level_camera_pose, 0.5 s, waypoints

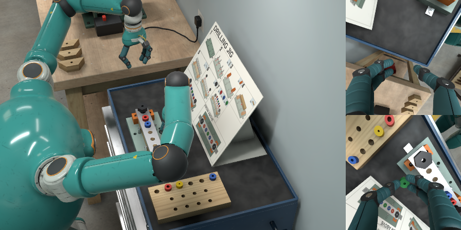R -10 1214 1172, -2 100 1, -93 -3 36, 12, tips 0 -15 145, 12 13 146, -12 16 146. L -154 1188 1545, 0 100 1, -82 0 -57, 42, tips 0 30 146, 12 -29 146, -12 -29 147. Base. Camera 1313, -1 69 73, 100 2 0
R498803543498600501407497536012t500500500i500500500m500500500 L462797636500600501418500443042t500500500i500500500m500500500 B500500500

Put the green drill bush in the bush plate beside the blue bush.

R478802560497600500402497478000t500511496i500493498m500492497 L461797636500600501418500443042
